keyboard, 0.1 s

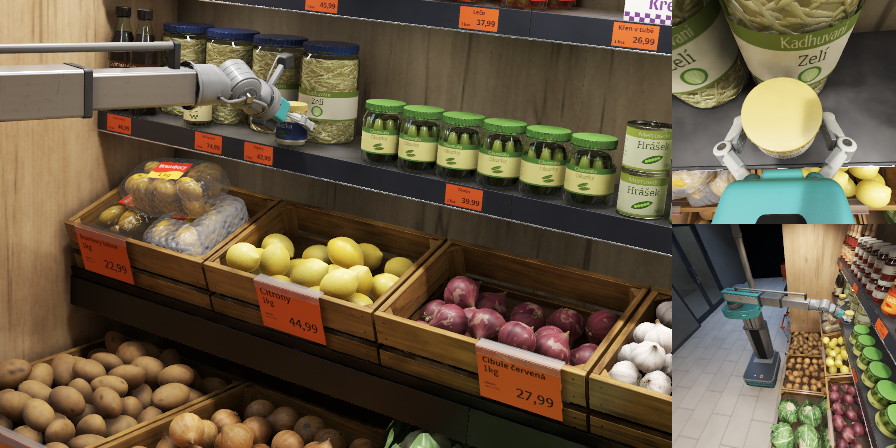R -57 366 2121, 52 47 72, 81 1 -59, 70. Camera 1711, 2 25 97, 100 -6 0

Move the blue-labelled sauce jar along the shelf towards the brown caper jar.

> f1 x21
